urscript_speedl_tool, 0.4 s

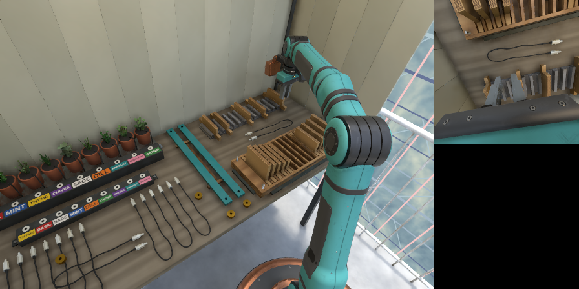R 322 645 977, 0 100 0, -83 0 -56, 19. Base. Camera 805, 2 70 71, 100 -3 0

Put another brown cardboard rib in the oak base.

speedl(in_tool([-0.163, -0.150, 0.018, 0.00, 0.00, 0.00]), a=5)
rq_move(210)
set_base([0.000, 0.000, 0.000])
